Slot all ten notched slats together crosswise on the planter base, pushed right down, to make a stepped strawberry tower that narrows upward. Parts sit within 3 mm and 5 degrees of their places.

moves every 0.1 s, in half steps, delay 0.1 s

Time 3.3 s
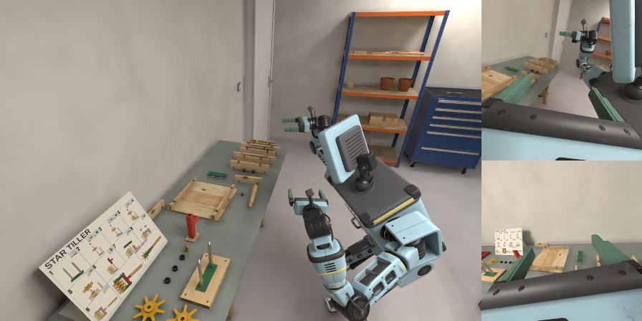C529 R555633592400508504504496600110e622686638 L560653466503507600600502497110e590717389

hold
R500494500 L500494500
R503480500e503482500 L503480500e507476493
R506464501e506466501 L503464500e512456489
R506452501e508454501 L503452500e510444490
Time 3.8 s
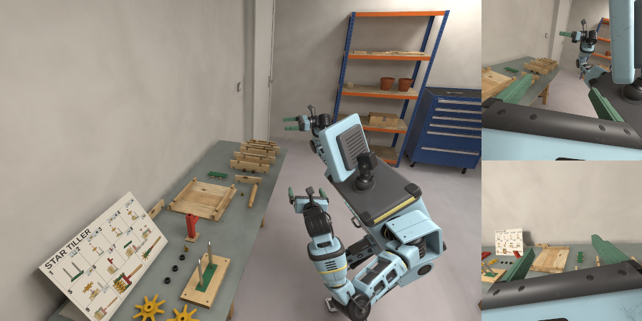C529 R556627592400507504504496600110e623682638 L561647466503507600600502497110e591712388

R500448500500500500500e513446501 L500448500500500500500e507442493
R498450501e511448502 L500450500e506446495
R500458500e508456501 L500458500e508452497
R500460500e507458500 L500460500e508456497
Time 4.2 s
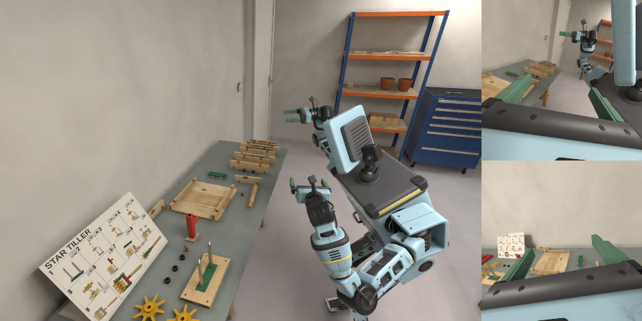C529 R556617592400507504504496600110e625670639 L561638466503507600600503497110e593700387

R499462498e507460500 L499462498e506458498
R497466500e507462500 L497466500e508460497
R497476500e501472502 L497476500e511468495
R497490500 L497492500e509484496
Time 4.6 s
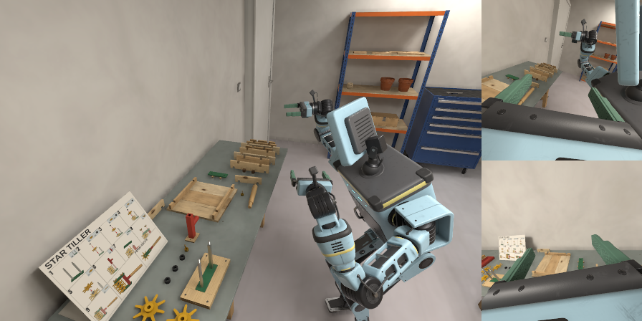C529 R555610592400507504504496600110e627662639 L561630466503507600600503497110e594691386

hold
hold
hold
hold
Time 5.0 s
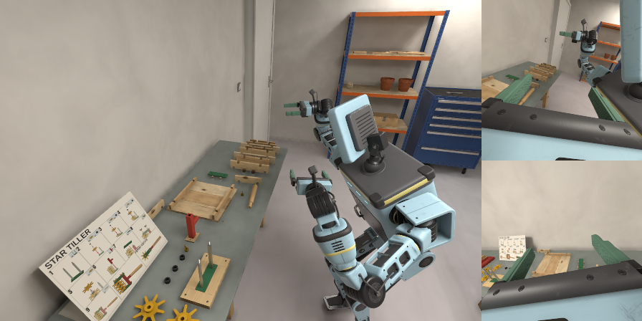C529 R555610592400507504504496600110e626662639 L560631466503507600600502497110e595691386

B500500501
B504496507
B512490518
B521483532
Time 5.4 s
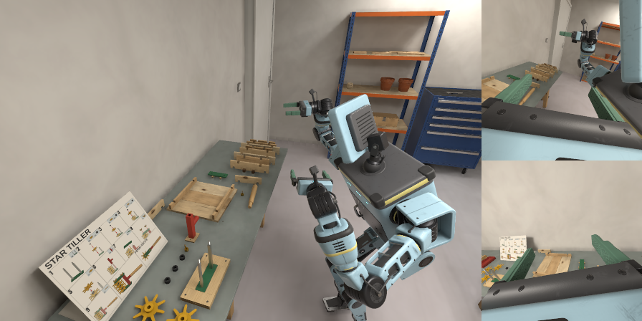C529 R549609589400507500500496600110e620662639 L559630464499507600600503501110e595691385

B528477543
B533473551
B536470556
B538470559
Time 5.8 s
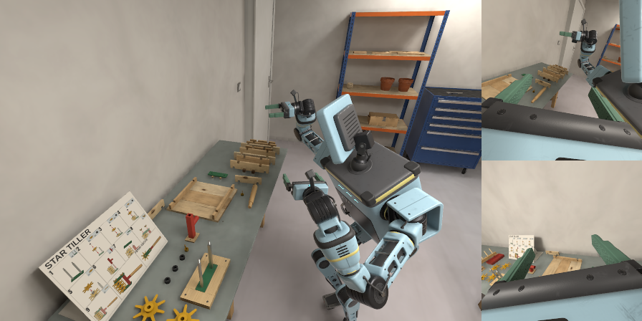C529 R522610580401507487486496599110e584662639 L549631457485507599599503515110e597691384

B537471557
R499500498 B533473552
B528477544
B521482534
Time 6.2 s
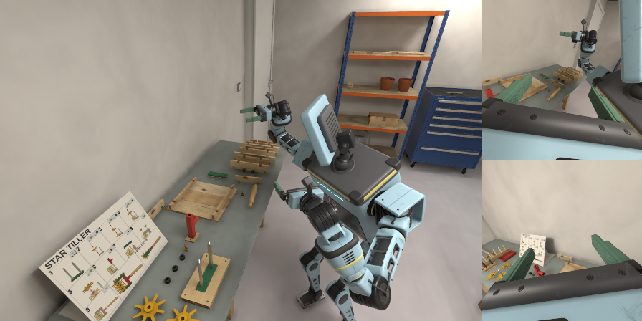C529 R493610564405508471471496596110e546662632 L540631448470507595595502530110e600691383

B513489521
B505496509
hold
hold
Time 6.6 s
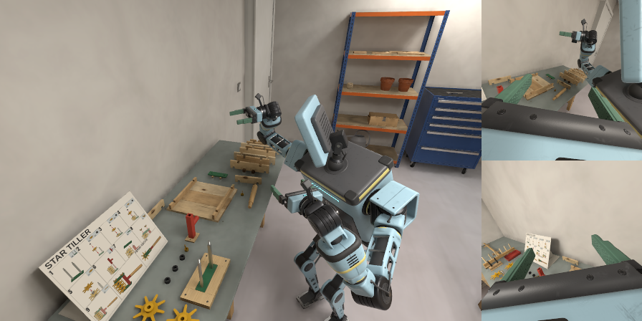C529 R487610559406507467467496594110e536662630 L539631445466507594594503534110e600691383

hold
hold
hold
hold
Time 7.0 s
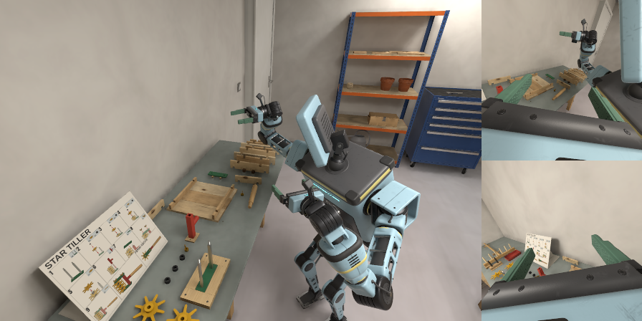C529 R488610560406507467467496594110e537662630 L539631445466507594594503534110e600691383

hold
R497500520498506497460
R494498543495514494460
R490496571490522490460
R486498594488530487460
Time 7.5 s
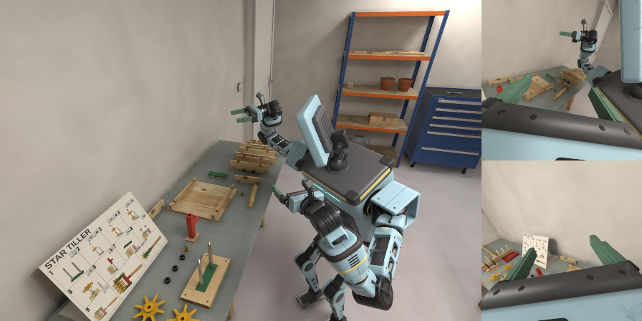C529 R487610566404510474474500596089e536664630 L539631445466507594594503534110e600691383

R482502602486534488460
R479506604486536491461
R476510604487536492500
R475514602488536494500
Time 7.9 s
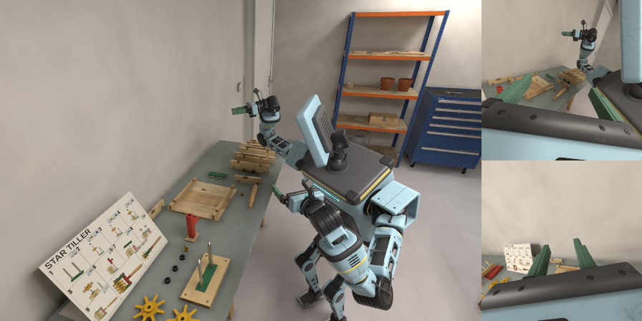C529 R482611588401517497499511599031e535668629 L539631445466507594594503534110e600691383

R472520601488538494500
R471524600489540495500
R470530598492540499500
R468536599493540500500
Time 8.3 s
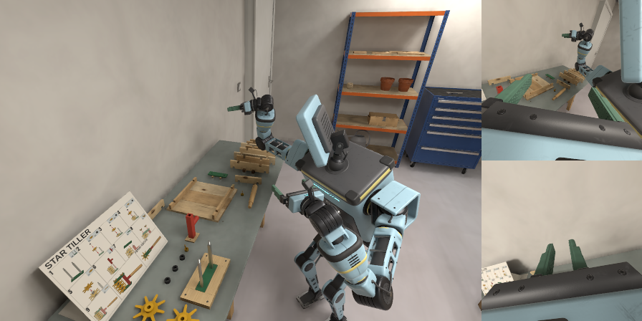C529 R476615610405521522526519595028e532676627 L539631445466507594594503534110e600691383

R469544601493540500500
R471552600496540501500e500556490
R473558596498538501500e513554498
R477562591501534502500e527546507
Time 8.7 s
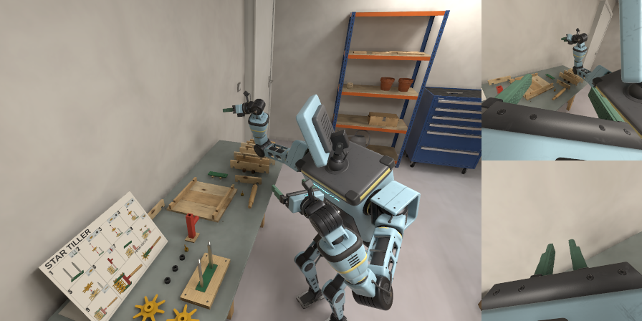C529 R469626632415523548552523582028e532687625 L539631445466507594594503534110e600691383

R483554572503526500500e541530520
R489544553502520499500e550512528
R494538543502516499500e551500530
R494542543502514499500e553500529
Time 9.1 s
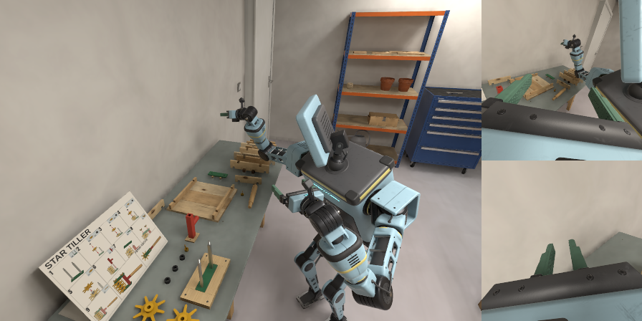C529 R466638648427523564568522570028e542691630 L539631445466507594594503534110e601691383

R497554551500514497500e561500530
R502564558502512496500e567502528
R510572565503510493500e564512520
R520580569501508492500e564524513
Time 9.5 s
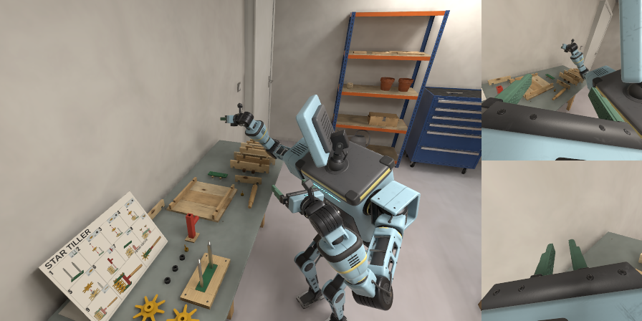C529 R466650659433523570574520564028e556692636 L539631445466507594594503534110e600691383

R529584568500504490500e569528510
R538582566499498488500e571538503
R548578564499492488500e574544496
R556576561496490488500e576542492
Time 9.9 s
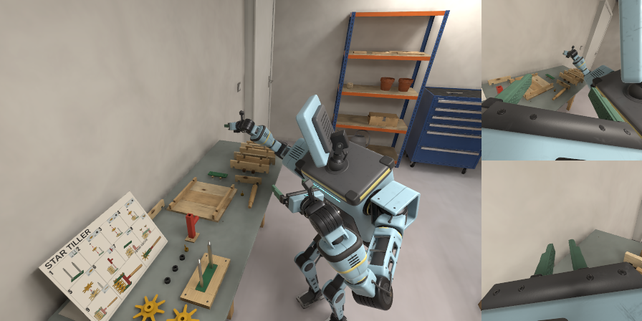C529 R474668674436529571576514563028e571700637 L539631445466507594594503534110e600691383

R563574556495486486500
R567568553497482485500
R573564551496480484500
R578562550494478485500
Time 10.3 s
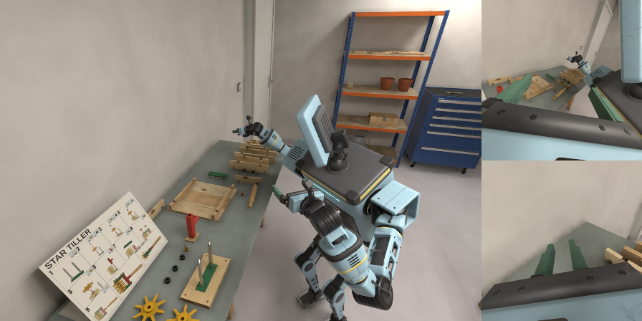C529 R488684686432538562570508571028e588707634 L539631445466507594594503534110e600691383

R581558548494476485500
R583554546496476484500
R586550544494474482500
R589548542494472482500
